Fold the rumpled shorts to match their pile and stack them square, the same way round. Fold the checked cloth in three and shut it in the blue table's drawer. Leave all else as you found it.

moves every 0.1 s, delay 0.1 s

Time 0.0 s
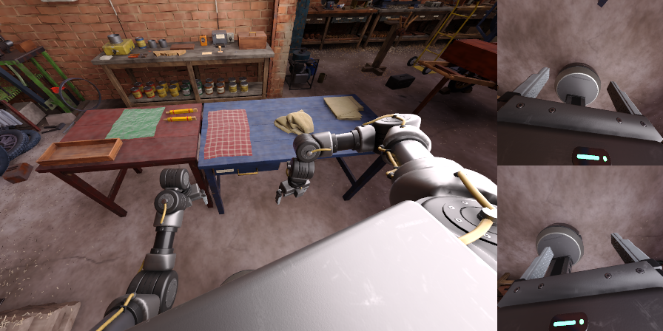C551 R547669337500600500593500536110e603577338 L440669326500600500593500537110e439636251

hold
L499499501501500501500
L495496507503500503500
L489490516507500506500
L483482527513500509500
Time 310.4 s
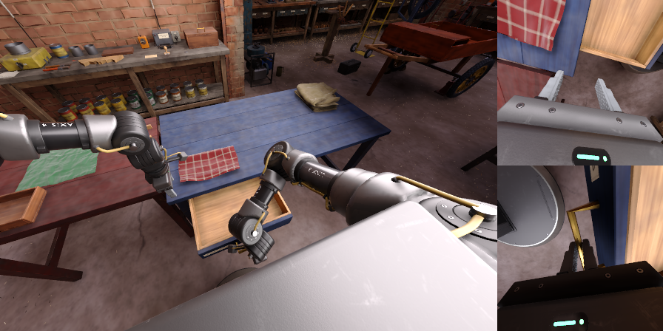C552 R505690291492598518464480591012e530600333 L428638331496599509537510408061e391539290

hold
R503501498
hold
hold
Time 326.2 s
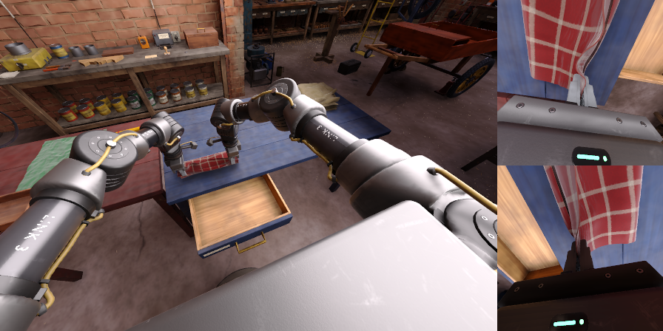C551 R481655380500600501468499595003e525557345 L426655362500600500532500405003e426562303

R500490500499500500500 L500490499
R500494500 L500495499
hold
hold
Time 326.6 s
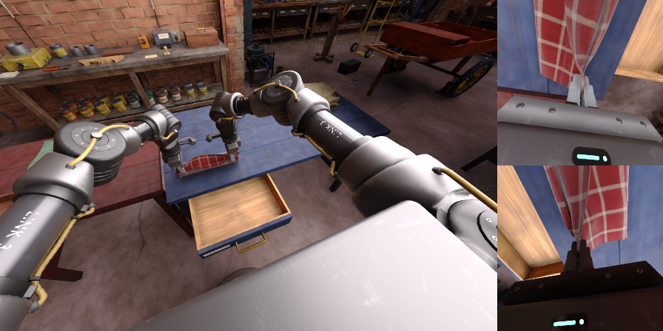C551 R481652380500600500468500595003e525555346 L426652362500600500532500405003e424560303

hold
R501495499 L501494500
R501489499 L501488499
R502481499 L502481498
R503476498 L504477496
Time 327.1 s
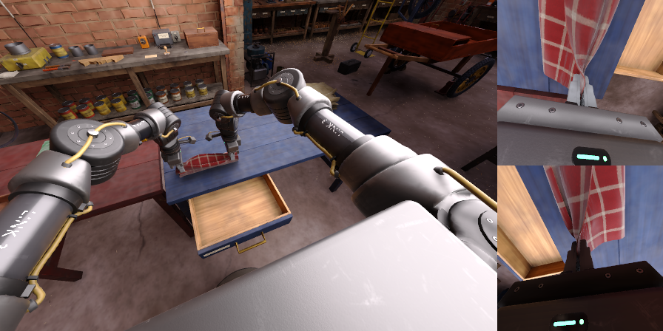C552 R481649380500600500468500595003e526552346 L426649362500600500532500405003e422556303

R505473497 L505474495
R506474496 L507474494
R507476495 L508476493
R508479494 L510478492
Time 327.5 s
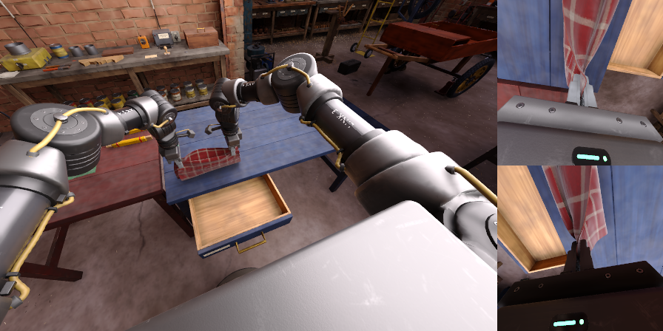C551 R484637379500600500468500595003e532544348 L429637360500600500532500405003e417547302

R510484493 L510484491
R510489493 L510488491
R512492492 L512493490
R514494490 L515495489
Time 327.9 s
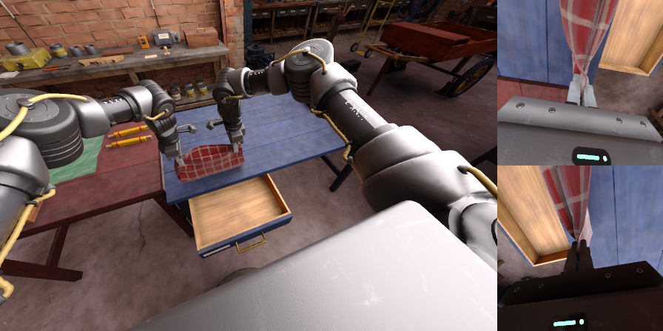C551 R487632376500600500468500595003e539539349 L433632356500600500532500405003e414542301

R518496487 L518496486
R521496485 L521496484
R521496483 L522497483
R521497483 L522497482
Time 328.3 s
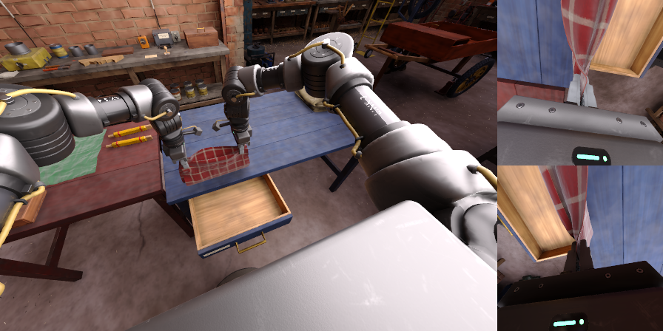C551 R496630370500600500468500595003e549537351 L442630350500600500532500405003e412541300

R521499483 L521498482e500491499
R520499483 L519499481e502488499
R517501483500499500500e518496500 L517501482500499500500e501492499
R516503483500498500500 L516504482
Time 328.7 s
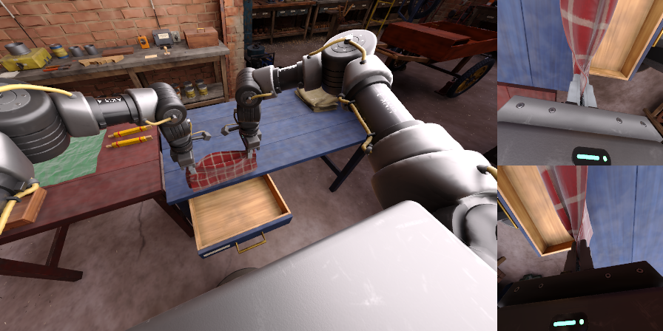C551 R504630363500600500468500595003e559536351 L450630342499600500533500406003e412537300

R514507485500498500500 L513508483500498500500
R512512486500497500500 L512512483500497500500
R511515488 L511514485
R510515489499498499500 L510515487499498500500
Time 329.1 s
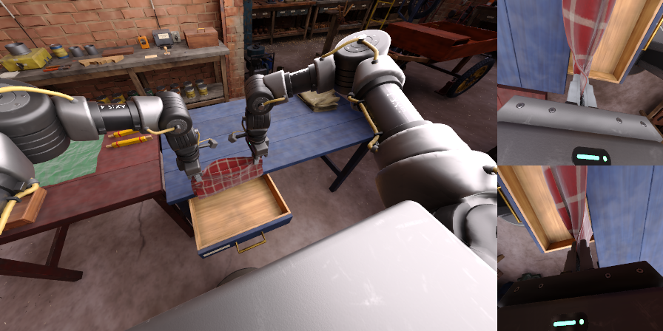C551 R510634357500600501464499593003e564538352 L455634335499600500536501407003e412541300

R508513491499498499500 L508513490
R505509493 L505509493500499500500
L503504496
R501501498
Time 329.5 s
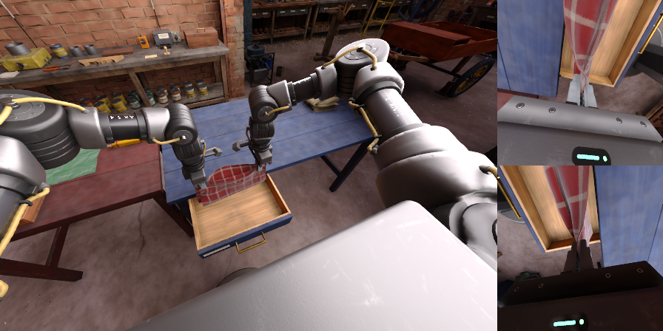C552 R512638354501600500463500593003e565541352 L458638332499600500537500407003e413544301

hold
R500500500
hold
hold
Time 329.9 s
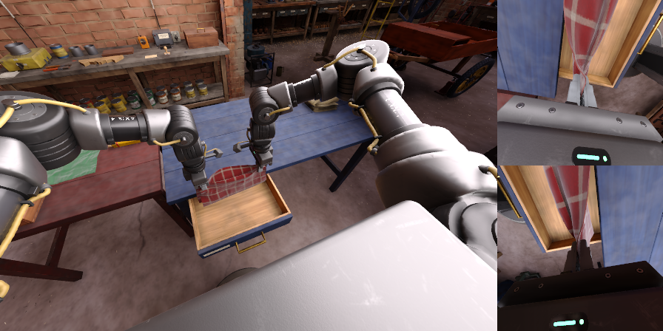C551 R512638354501600500463500593003e565541352 L458638332500600500537500407003e413544301

hold
hold
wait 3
R499503502 L499503501
R499506503 L498507503
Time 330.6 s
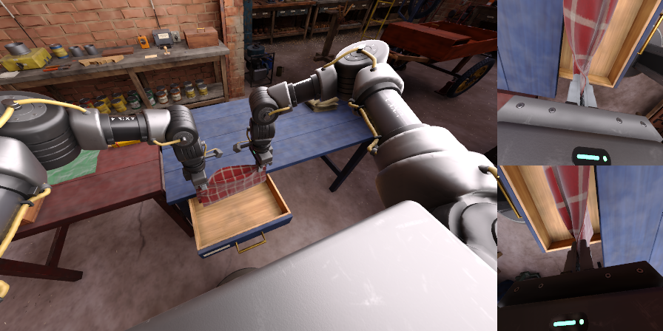C551 R512639354501600500463500593003e565541352 L458639333500600500537500407003e413544301

R498511505 L497512506500499500500
R497514507 L497514507
R497517507 L498516507
R498517506 L498518506
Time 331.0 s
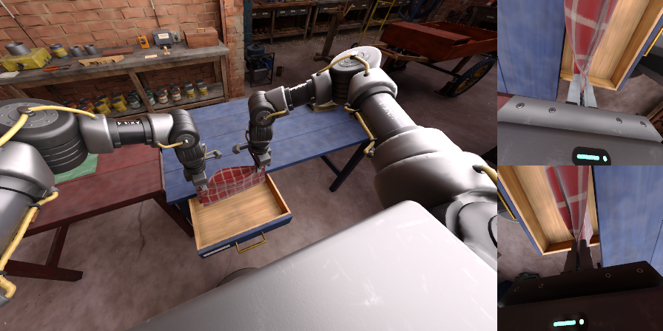C552 R511645357501600500463501593003e563545352 L457645335500600500538500407003e414548301

R499518505 L498519505
R499519504 L498519503
R499519502 L499519502
R499519501501500501500e495510501 L499519501
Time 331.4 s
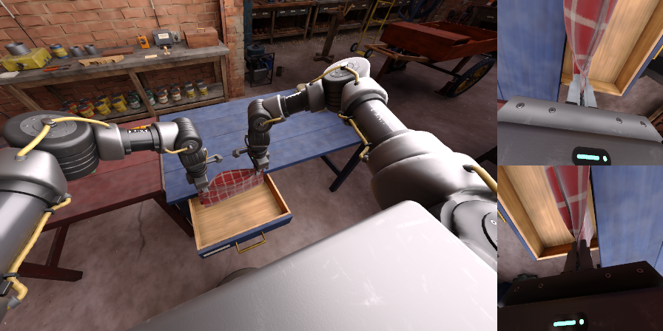C551 R510652358501600500463501593003e561551352 L456653337500600500538500407003e416554302

R500519500e497510500 L499520500501500500500
R501520499502500501500 L500520499502500501500
R502520496 L501520497502500501500
R502519495502500500500 L502519495502500501500
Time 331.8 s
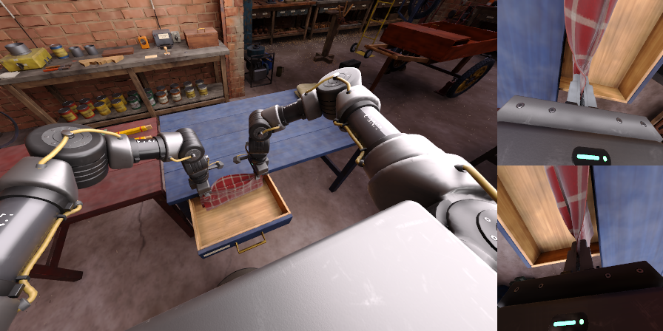C551 R511661358500600502463499593003e561557352 L456662336499600501538502407003e417561302

R502517494502500501500 L503517493
R503515492502500501500 L503515491502500501500
R505513489 L504513489e500506499
R506512486502500501500 L505512486
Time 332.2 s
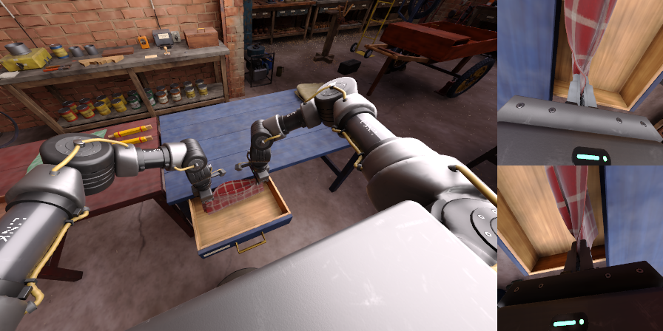C551 R512668354499600504463496593003e562562352 L458668333498600504538504408003e417565301

R507511484 L506511484501500500500
R507510483 L507510483502500501500
R507511483501500500500 L507511483
R506511484502500500500 L506511484501500501500
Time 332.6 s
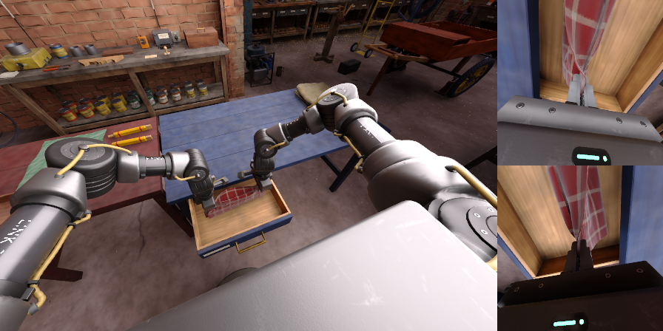C551 R515672348498600506463494593003e564566351 L460672326497600506538507408003e417568300

R506512485e502507499 L506512485501500500500
R506513486501500501500 L505513486501500500500
R506514486 L505514486501500501500
R506514486501500501500 L505514486501500501500
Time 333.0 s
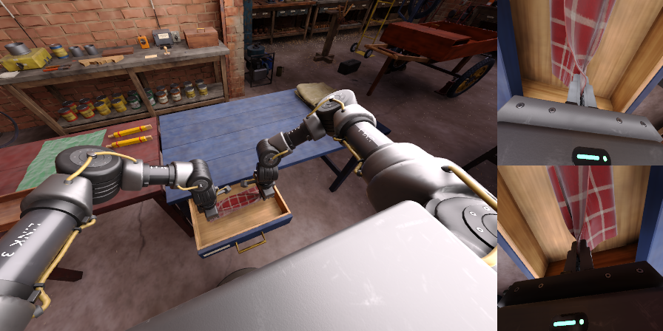C551 R518678341497600508463492592003e566570350 L463679319496600507538508408003e418573300

R505513488 L505514487
R505515488501500500500 L505515488502500500500
R504515489 L504515489
R504516489501500500500 L503516490e505510498
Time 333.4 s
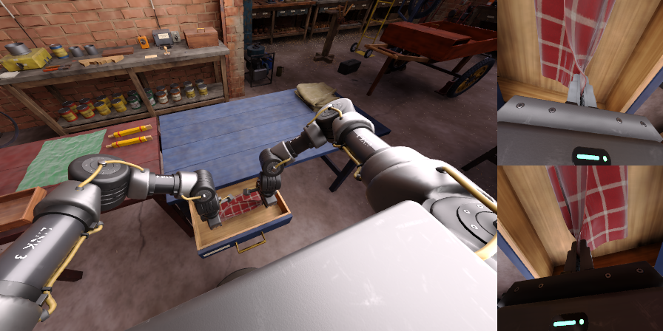C551 R520685336497600509463490592003e566576349 L465685314496599509538510408003e419579298

R503516492 L503516492
R503515494 L503514493
R502512495 L502512494
R501508496 L501508497
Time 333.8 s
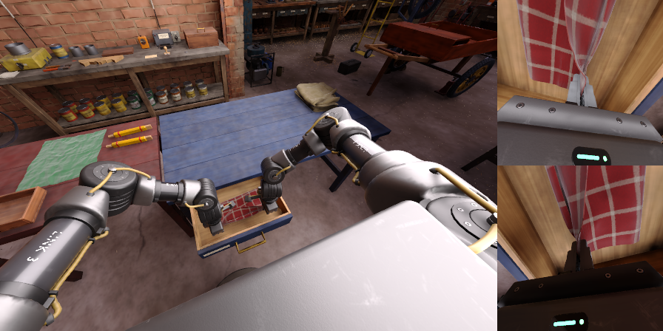C552 R520690334497600509463490592003e566581347 L466690312496599509538510408003e421583297

hold
R501501500 L500501499
L500500500
hold
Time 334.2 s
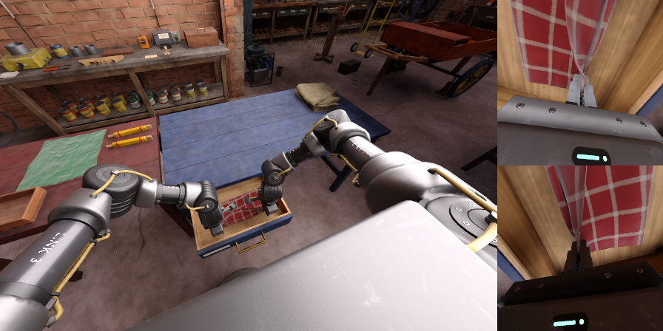C551 R521691333497599509463490592003e567582347 L466691312496599509538510408003e421584297

R500500500500500500513 L500500500500500500513
hold
hold
hold
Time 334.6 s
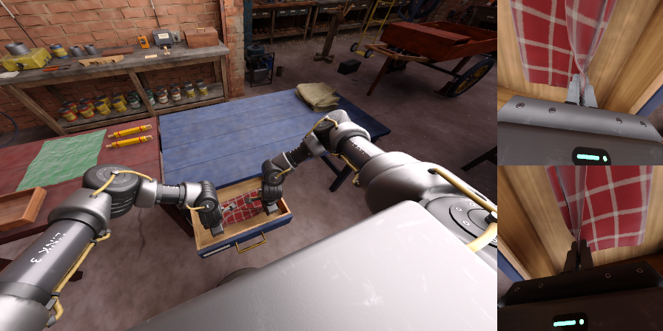C551 R521691333497599509463490592016e567582347 L466691312496599509538510408016e421584297

hold
hold
hold
R500500498499500500500 L500500499499500500500
R501501497498500499504 L501501497498500499505
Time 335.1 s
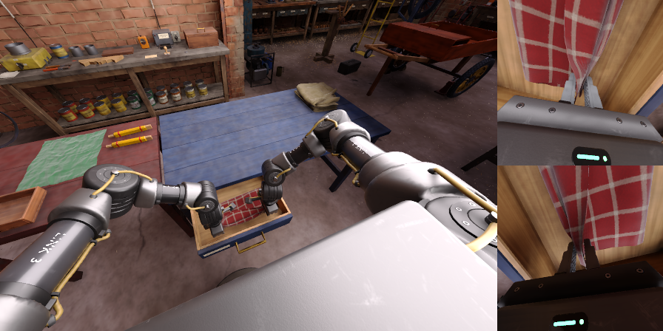C551 R521691333497600508463491592016e567582347 L466691311496600508538509408016e421584297

R502501495497500498500 L502501495497500499500
R502501493496500498500 L503501493496500498500
R504501489495500498500 L504501490495500498500
R506500487495500498500 L505500488495500498500
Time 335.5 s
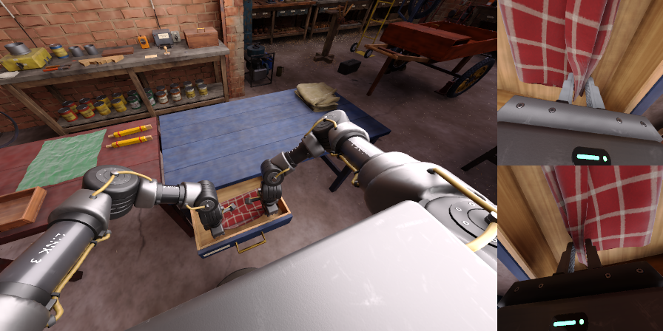C551 R522692330499600503463497593020e566582347 L467692309498600503538504407021e421585296

R506499485496500499500 L506499486496500499500
R506497485 L505497485
R504492490 L504492489
R502485496 L502485495
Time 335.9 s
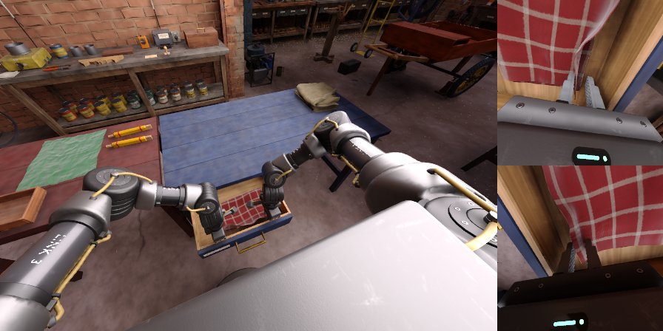C551 R524689325500600500463500593020e568582347 L470690303499600500538500407021e421585296

R500481500 L500481499
R499481500 L500481501e497484505
R499481500 L500481500e498484505
R500481500 L500481500e497485504
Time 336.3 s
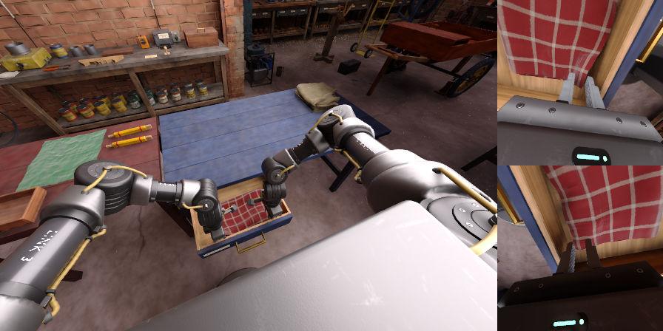C551 R524681325500600500463500593020e568577348 L470681303499600500538500407021e419579298

R500481501 L499482501e497487503
R499482501 L499482501e497486503
R499482501 L499482501
R500482501 L500481501
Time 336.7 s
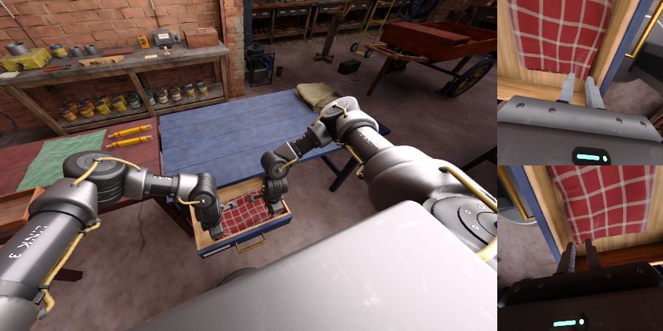C551 R524675325500600500463500593020e569571350 L469675303499600500538500407021e418574299

R500481501501499500500 L500481501
R499481501 L499481502501500500500
R498481502501500500500 L499482502502500500500
R498482503501501500500 L499482503502500501500
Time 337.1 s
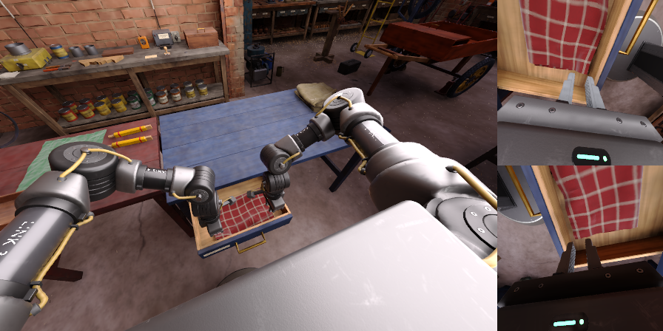C551 R524666326500600501462499593020e569566351 L469666304499600502538502407021e417568300

R499482504502500501500 L499482503
R499482504502500501500 L499482504501500501500
R499484503 L499484504
R498486503501500500500 L499486503502501501500
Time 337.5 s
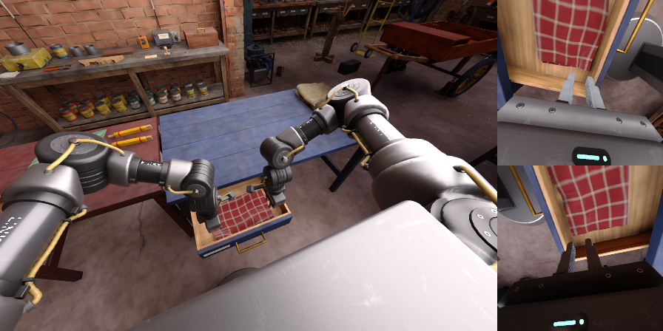C551 R523659327499600504463496593020e569560352 L469659306498600503538504408021e416562301

R498488503 L498488503
R499491502501500500500 L499491502501500500500
hold
L500499500
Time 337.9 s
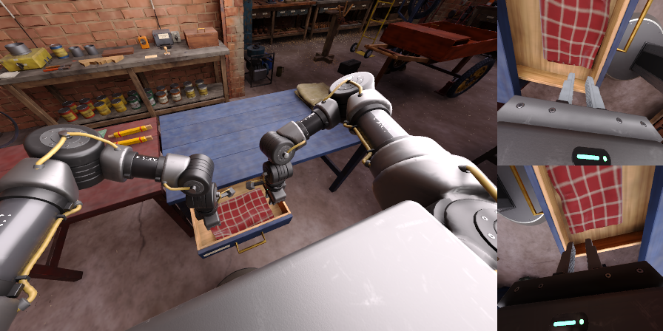C551 R523656328499600505463495593020e569557352 L468656307498600505538505407021e416560301

R500500500
hold
L500501501
L499505502
L499510504
L498516506e503508500
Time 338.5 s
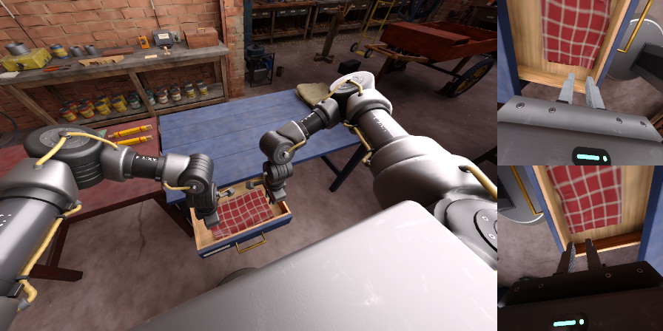C551 R523656328499600505463495593020e569557352 L468658307498600505538505407021e416561301

L498521508
L498526508
L499528507
L499530506
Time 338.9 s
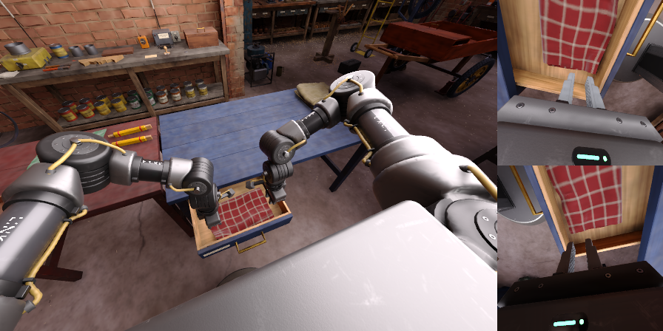C551 R523655328499600505462495593020e569557352 L467666310498600504538505407021e417567301

L500530504
L499531502
L500532501
L500532499
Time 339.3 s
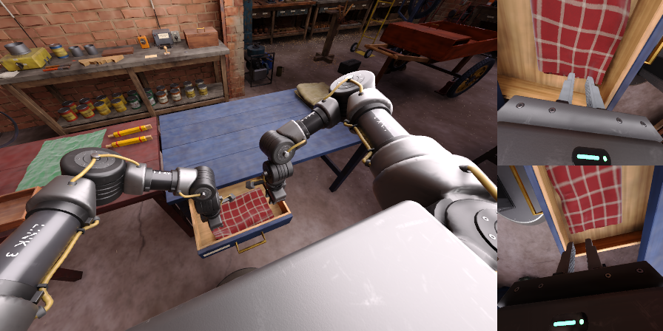C551 R523655328499600505463495593020e569557352 L467679312498600504538505407021e419577299

L501530497e508520495
L503524494e508515496
L505516490
L506509487
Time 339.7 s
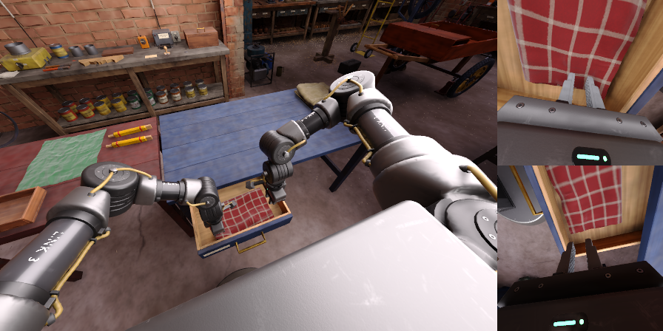C551 R523655328499600505463495593020e569557352 L468692310498600505538505407021e422585297

L505504487
L503501491
hold
hold
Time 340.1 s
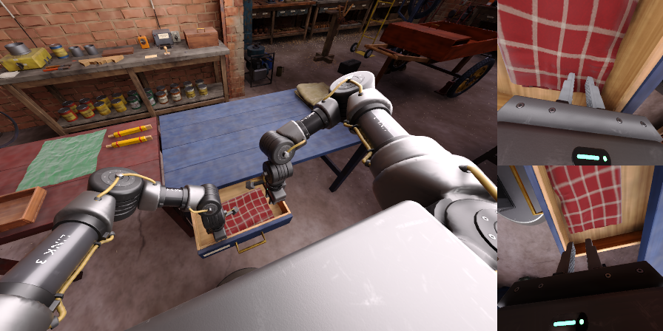C551 R523655328499600505463495593020e569557352 L470693306498600505538505407021e423586296

hold
L500503500
L500505500
L500504500
hold
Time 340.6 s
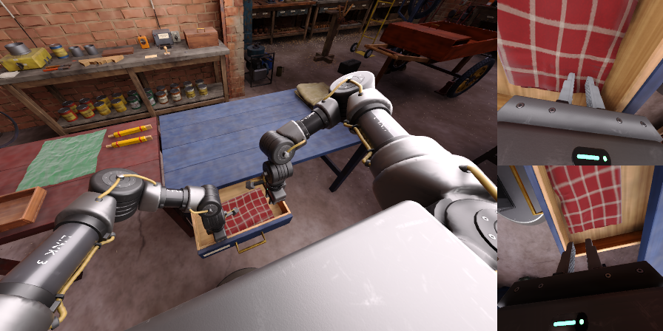C551 R523655328499600505463495593020e569557352 L470694306498600505538505407021e423587296

hold
L500500500
L500499500
L500495500
L500488500
L500481500
